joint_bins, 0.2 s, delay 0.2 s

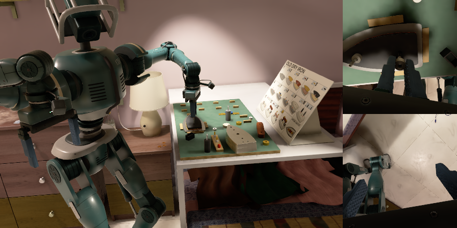R joints 10 107 11 123 -65 97 -145, 307 -370 275, 0 0 -100, 0 -100 0, 110. L joints 89 98 -99 138 -97 83 56, 267 364 92, 0 0 -100, 28 -96 0, 16. Torso joints 387. Base. Camera 901 -714 603, -53 76 -38, 83 56 -6

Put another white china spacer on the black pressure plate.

128 128 128 128 128 128 128 255 126 127 126 128 126 125 128 28 128 128 128 128
